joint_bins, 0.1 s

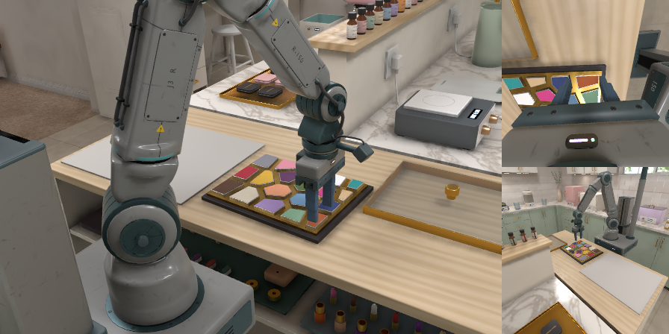R joints 42 12 19 132 -6 37 -108, 379 -143 54, 0 0 -100, -100 0 0, 53. Torso joints 478. Camera -381 -544 609, 71 53 -47, 57 -82 -5

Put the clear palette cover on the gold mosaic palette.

127 133 124 116 127 134 140 122 128
